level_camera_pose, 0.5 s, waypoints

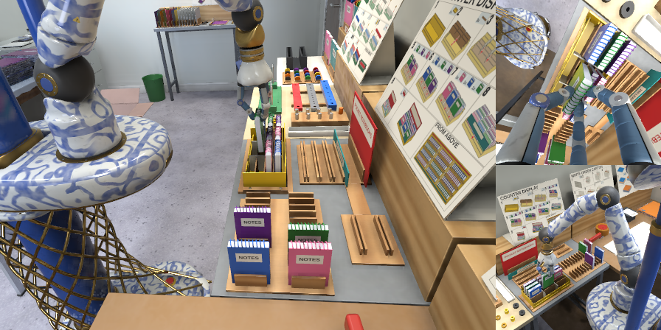R 8 349 783, 6 100 0, 99 -6 -9, 19, tips 0 -16 149, 16 10 148, -15 10 147. Base. Camera 507, -3 55 83, 100 6 0
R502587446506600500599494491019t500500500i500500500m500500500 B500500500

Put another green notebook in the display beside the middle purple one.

R502598446506600500599494491004t500515493i495490496m505489496
